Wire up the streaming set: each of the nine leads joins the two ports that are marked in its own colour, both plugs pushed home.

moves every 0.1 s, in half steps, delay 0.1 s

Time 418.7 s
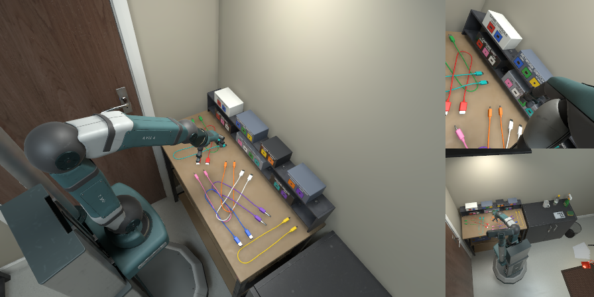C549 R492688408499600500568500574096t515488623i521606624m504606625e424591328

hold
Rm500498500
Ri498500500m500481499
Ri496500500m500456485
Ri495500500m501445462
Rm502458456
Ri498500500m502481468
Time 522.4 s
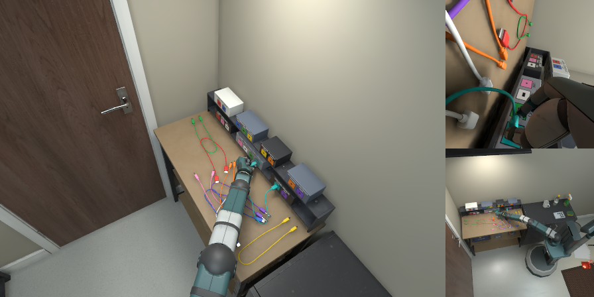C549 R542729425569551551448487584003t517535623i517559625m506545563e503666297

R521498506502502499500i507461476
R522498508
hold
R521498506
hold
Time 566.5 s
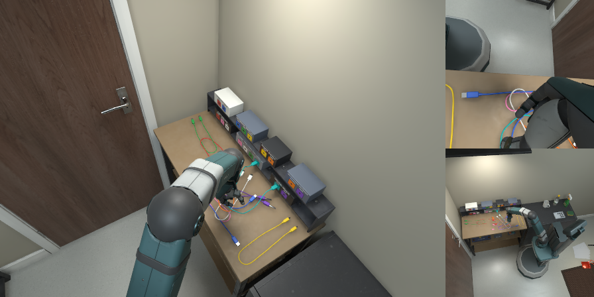C549 R519709363558580484423560523021t515522624i515572625m506544575e483602299

R509498498519564495500
R509496498520564497500
R512498499522564499500
R510500497523562500500
R510500497524562502500
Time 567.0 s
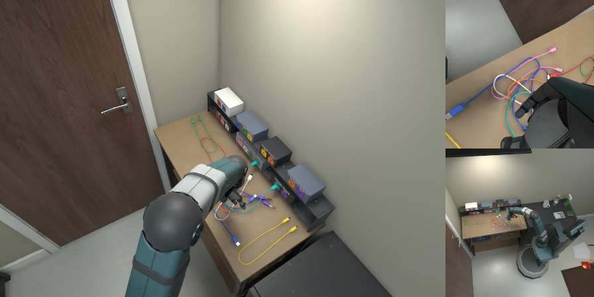C549 R522709362545583468454552572021t515522624i515572625m506544575e483598294

R512500496525562503500
R512500496525562506500
R511502494526562508500
R514502495527560509500
R514502495528560511500
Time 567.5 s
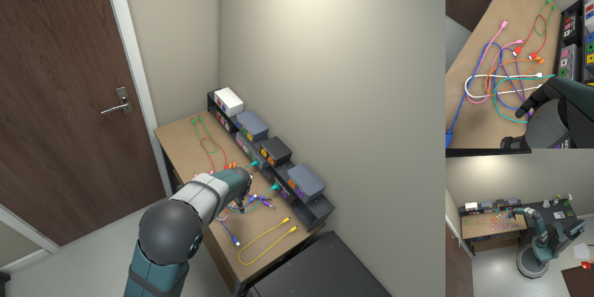C549 R524709360521593470503530595021t515522624i515572625m506544575e484595289

R512504493531560511500
R513506490531558511500
R513506490531556514500
R511508492532556516500
R511510492535556516500
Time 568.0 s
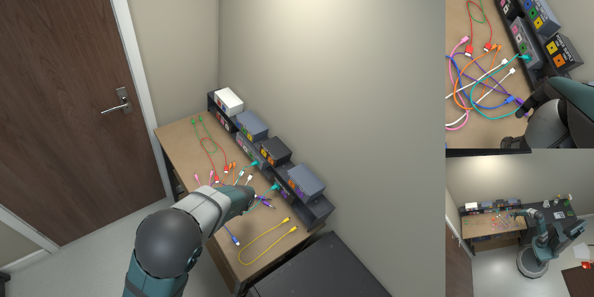C549 R527711359495600497556505583021t515521624i515572625m506544575e484593284

R513512490536554518500
R513516490537552519500
R510520490539550521500
R508520491537546519500
R510522493535540519500
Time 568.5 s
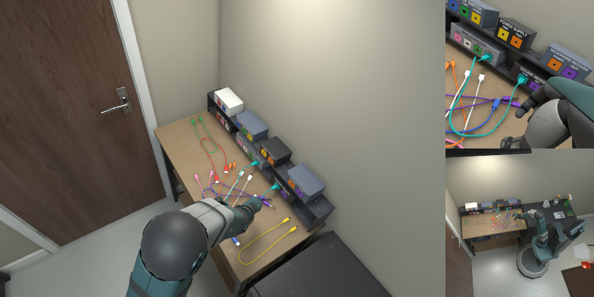C549 R529716359485592537588495548021t515521624i515572625m506544575e487594285

R508524494532536519500
R508528497528530517500
R504536499522522513500
R501540502517516509500
R501526502512510506500
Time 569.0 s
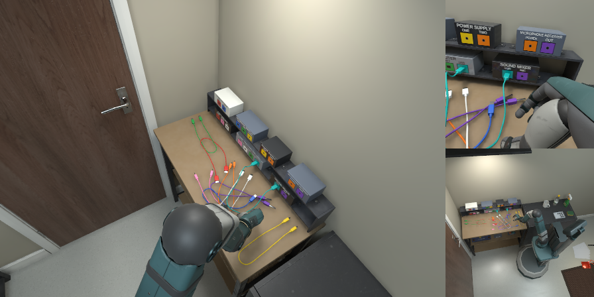C549 R530723359484580558596499527021t515521624i515572625m506544575e493601292

hold
hold
hold
hold
B507500500
B520500501
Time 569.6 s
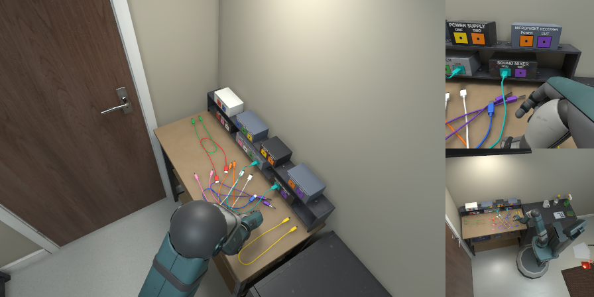C549 R530724359484578560597500526021t515521624i515572625m506544575e493602294

B535500502
B547500503
B554500503
B558500503
B559500503
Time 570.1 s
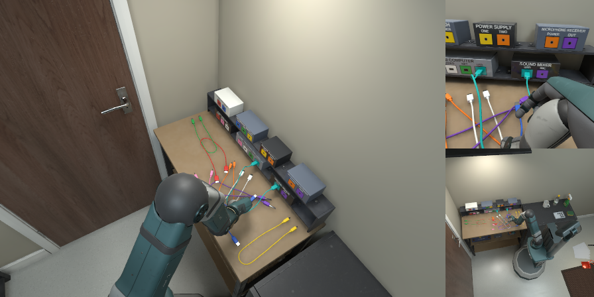C549 R518724379484578560596500526021t515521624i515572625m506544575e480602316

B556500503
B548500503
B537500502
B524500502
B510500501
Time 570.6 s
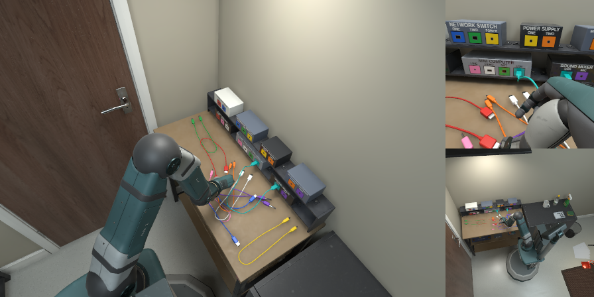C549 R503724402483579559596500527021t515521624i515572625m506544575e467602336

hold
hold
hold
hold
hold
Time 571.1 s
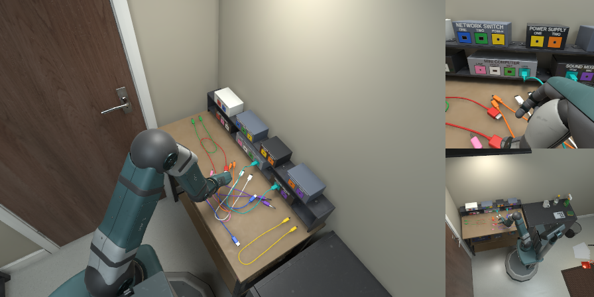C549 R502724403483579560596500527021t515521624i515572625m506544575e467602336

hold
R496520515500498500500
R491540529501496502500
R491550532501496502500
R493548528502496499500
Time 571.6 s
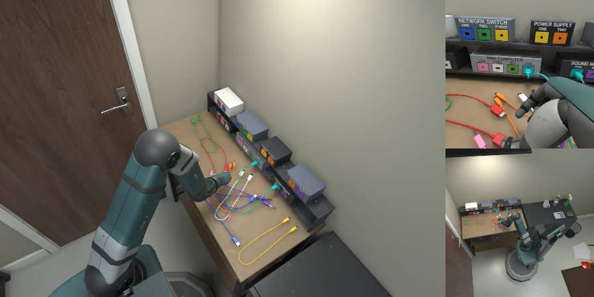C549 R501730407482578560596500529021t515521624i515572625m506544575e469608343

R493540518
R497534510500498500500
R498526504
R500518500
hold
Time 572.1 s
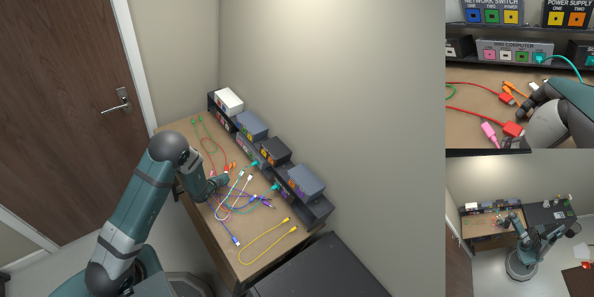C549 R500739410481578559595500531021t515521624i515572625m506544575e472616349

R500502500
Rt500505500i500495500
hold
Ri500495500
Rt499504500i500495500
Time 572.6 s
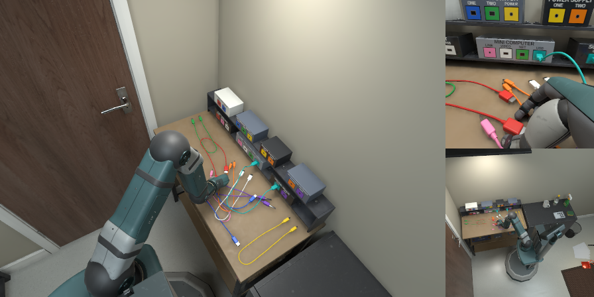C549 R500740410481578560595500531015t516525624i515568625m506544575e472616349

Rt499504500i500495500
Rt499504500i500495500
Rt499504500i500495500
Rt499504500i500494500
Rt499502500i500498500
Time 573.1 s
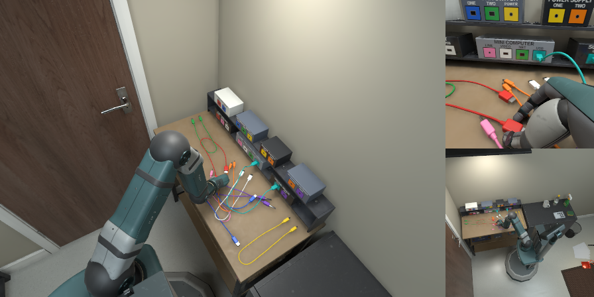C549 R500740410481578560595500531009t516529625i515562626m506544575e472616349

Rt500505499i501494498m500500499
Rt500510497i501490496m500500497
Rt500513496i502487495
Rt500513496m500500497
Rt500512497i502490497m500500497
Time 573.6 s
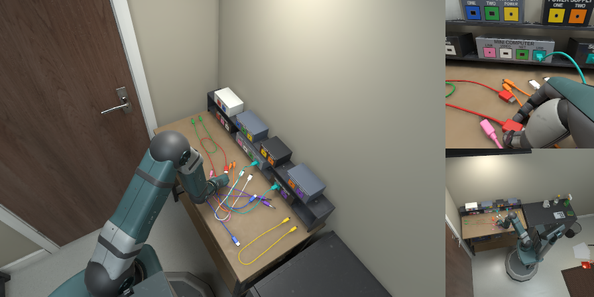C549 R500740410481578559595500531007t516530624i516560625m506544572e472616349

Rt500513496i502489496m500500497
Rt500511497i502490497m500500497
Rt500510497i501491497m500500497
R502500499497498500500t499504499i500496499m500500497
R502500503485490493500t499503499i500497499m500500497
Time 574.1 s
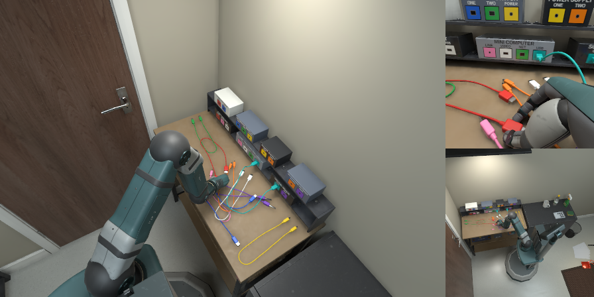C549 R500740410480579557595500533008t516530624i516561625m506544567e472615349

R500498507472478489500m500500499
R500498510467472485500i500497499
R502498509468468484500m500500501
R500500510470466483500m500500502
R500500510471464481500
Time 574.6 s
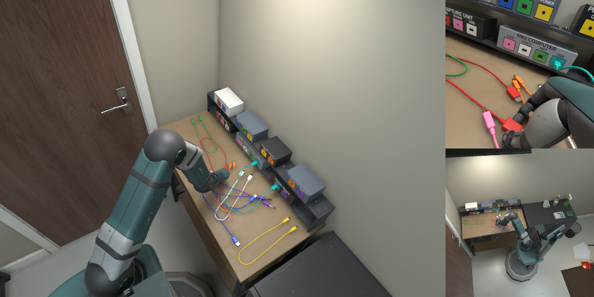C549 R500740411481594530583500555008t517529624i515561625m507544567e469612346

R497500510476462481500
R497500510477462479500
R497502510480462480500
R497502510482462479500
R496502508485460476500
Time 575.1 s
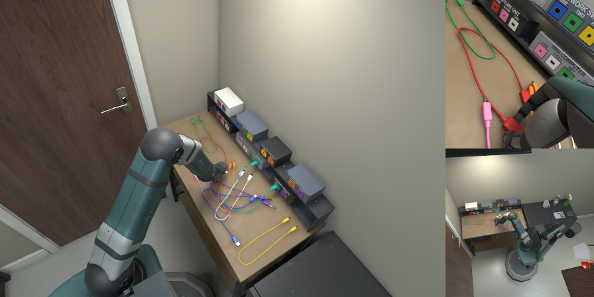C549 R500740413496600503555500583008t516529624i515561625m507544568e468611347

R494502509487460475500
R494502509488462477500
R496502508489462476500
R495504506491460472500
R495504506494460472500
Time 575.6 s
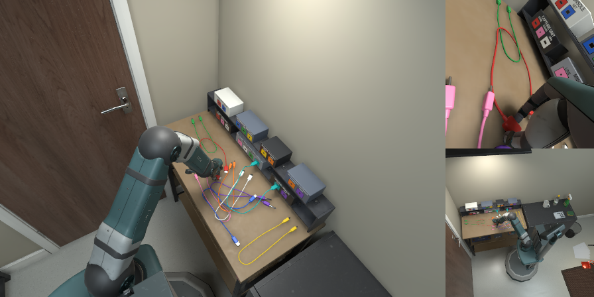C549 R500740414518598496524500597008t516529624i515561625m507544568e466611348

R495504506496462471500m500500499
R495506506497464470500
R494506505501464467500
R495506506502466466500
R495506506504468465500
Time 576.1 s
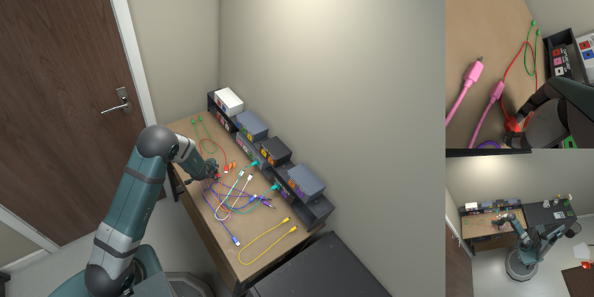C549 R500740416547588505490500600008t515529624i515561625m507544567e465613350

R495506506507470462500
R494508509509472461500
R494506509510474460500
R496506508509474461500
R498504507505476459500t502505499
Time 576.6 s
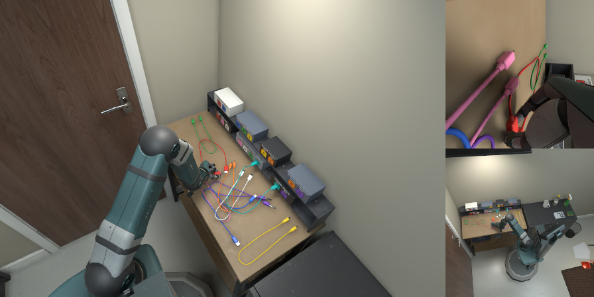C549 R500740419571566526464501593008t515529624i515561625m507544567e464618355

R499504508498476460500t501504499
R499502508492476462500m500500501
R499502508490476460500
R500502507492478462500
R501502504494486475500
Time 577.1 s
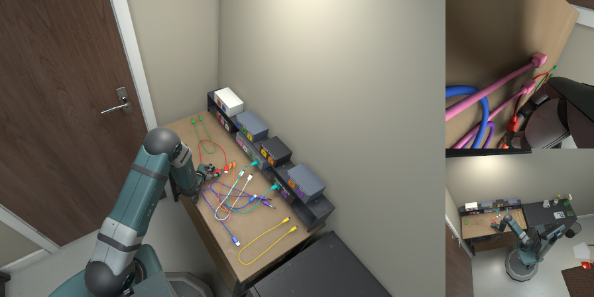C549 R500740422583537542448525582008t516530624i515561625m507544568e464623359

hold
R499500498
hold
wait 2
Rt501509498i501492498
Rt502517495i503484495
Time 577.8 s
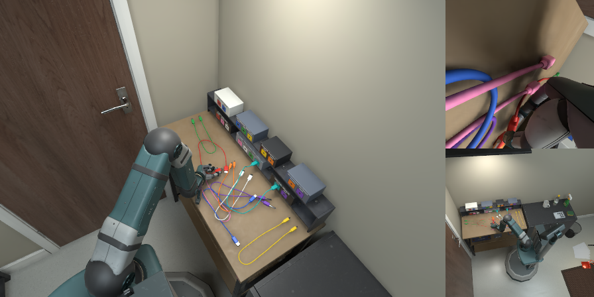C549 R500740422583536542448526581008t516530624i515561625m507544568e464624359

Rt503525491i505476490m500500498
Rm500500497
Rt502524491i505476490
Rm500500497
Rm500501498
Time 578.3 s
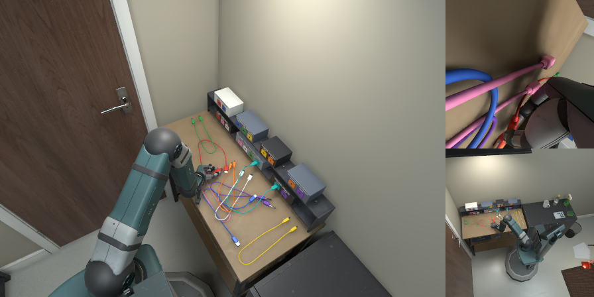C549 R500740422583536542448526581006t517532624i515560625m507544564e464624359

hold
R498502501
R497502502
hold
hold
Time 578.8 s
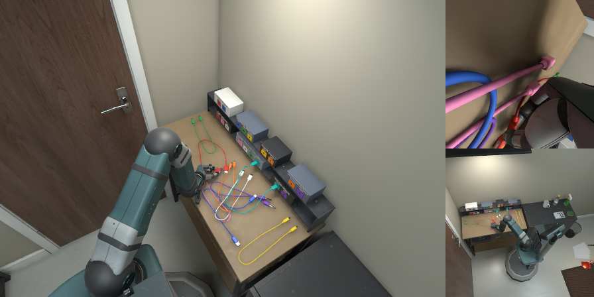C549 R500740422583536542447526581006t517532624i515560625m507545563e464624359

hold
hold
R497486510502498499500
R492472523506498498500
R486468542512496496500t501521492i504479491m500500499
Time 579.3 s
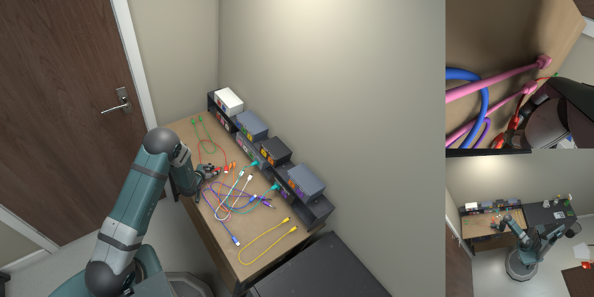C549 R499737424583535544447524581006t517532624i516560625m507545563e463622359

R481472559516494495500t500513496i503486495
R476472575522492496500t500510497i502489496
R471468586526492495500
R465460588531490495500t501512497i501488496
R461452586534490495500t501515496i502485495
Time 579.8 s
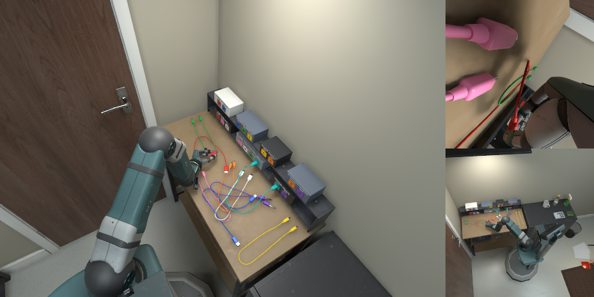C549 R492728445580521556442509581007t516531624i516560625m507545562e458627363

R461442578536490496500t501518494i502483494
R462432570536492496500t502520493i503480493
R465422561535492497500t502522492i504478491
R465414551535492497500t502520493i503480492
R465408541535492497500t502518494i503482493
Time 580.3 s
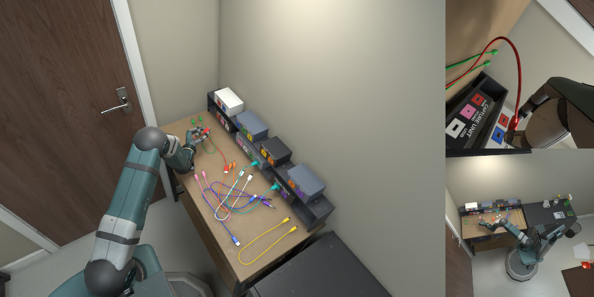C549 R482705464575496565435483574006t516531624i515560625m507545562e453630366

R469406533533494498500t502519493i503481492
R473402525532494499500t501513496i502487496
R475400516530494500500t501511497i502489497
R477398509527494500500
R478396504526496498500
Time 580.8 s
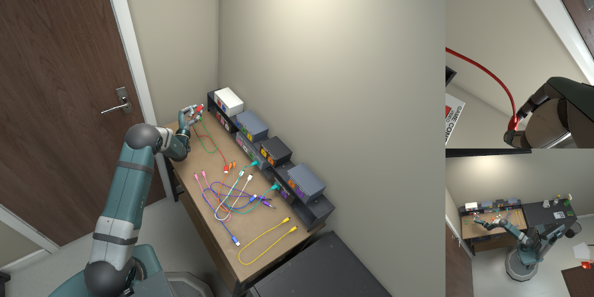C549 R476680469572480566432465564007t515531624i516561626m507545562e449625364

R480396500526496498500
R482396496524496499500
R483396490524496499500
R483396487522496499500
R485398486520496500500t502513497i502488496
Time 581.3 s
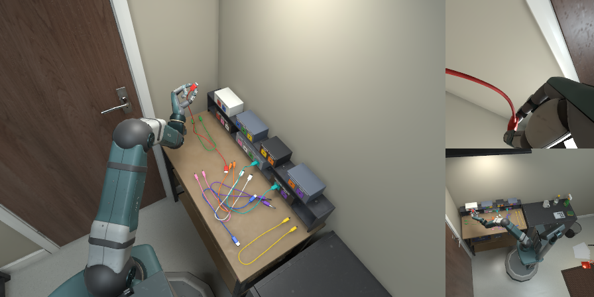C549 R471651467569465563429453552007t515531624i516561626m507545562e446615357

R487398482520496500500t502511497i501489496
R487396479519498499500t502514496i502486495
R488398477519498499500t502513496i502488496
R489402476517498500500t502511497i502489497
R491408477514498499500t502513496i502488496
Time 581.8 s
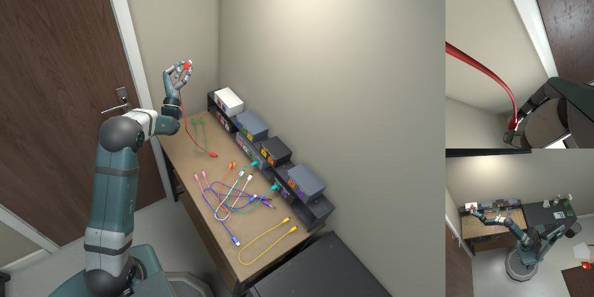C549 R468623461567454558427445541007t516530624i516560625m507545562e444604348

R493418478513498501500t501512497i501489497
R495430479512498499500i501489496
R494442482509498498500t501513496i502488496
R497452485507498500500t501515495i502485494
R497472490t502518494i503483494
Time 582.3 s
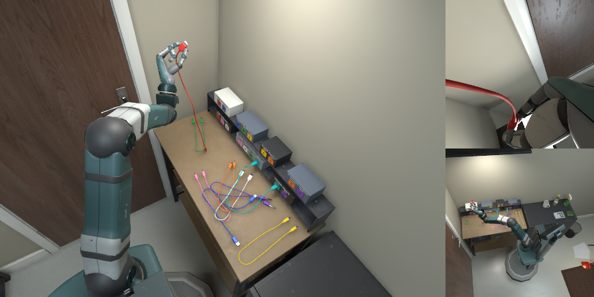C549 R466604456566449554427441534007t517531624i516560625m507545562e443598340

Rt502520493i503481493
Rt502523491i504479491
Rt502525490i504476489
hold
hold
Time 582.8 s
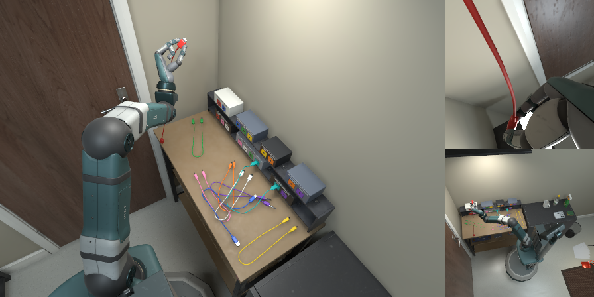C549 R466603456566449554427441534006t515532624i520560626m507545562e443598340

Rt505524491
hold
hold
Rt509524491i499476489
hold
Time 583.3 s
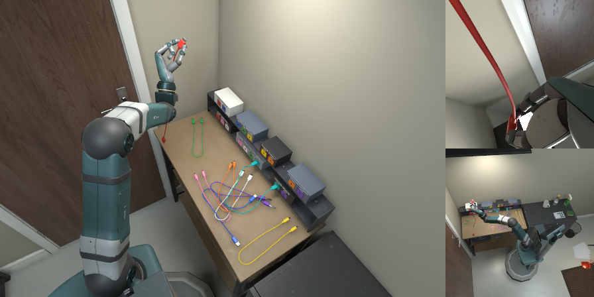C549 R466603456566449554427441534006t515531624i517560625m507545562e443598340

hold
Ri504478490
hold
hold
Rt501525490i498476489
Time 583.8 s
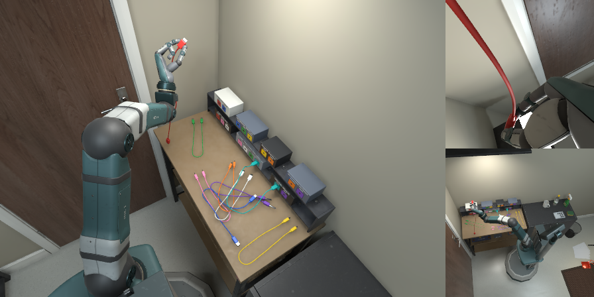C549 R466603456566449554427441534006t518531624i524559625m507545562e443598340

Rt504525490i496475488
hold
Rt507525490i501476489
hold
Rt503525490i503477490
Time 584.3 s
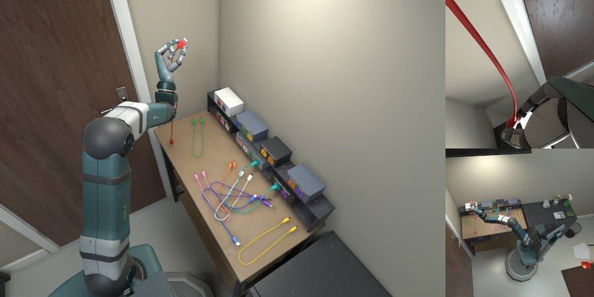C549 R466603456566449554427441534006t522531624i516559625m507545562e443598340

hold
Rt498524491i504478491
hold
hold
hold
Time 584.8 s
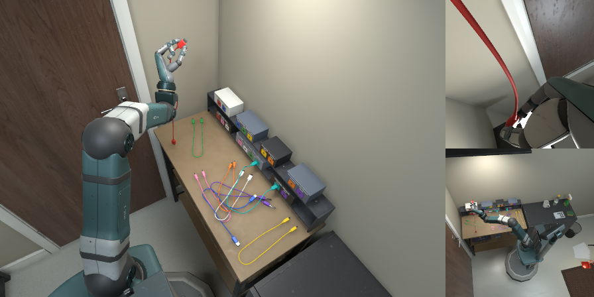C549 R466603456566449554427441534006t522532624i516560625m507545562e443598340

hold
Rt498524491i504477490
hold
hold
hold
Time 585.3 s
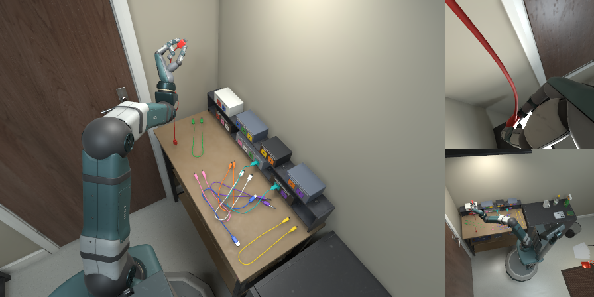C549 R466603456566449554427441534006t520532624i516560625m507545562e443598340

hold
Rt498524491
hold
hold
hold
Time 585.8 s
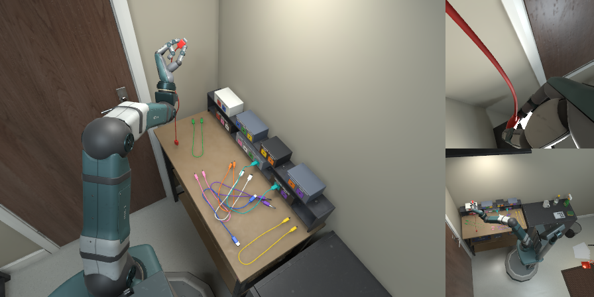C549 R466603456566449554427441534006t518531624i516560625m507545562e443598340

hold
hold
hold
hold
hold
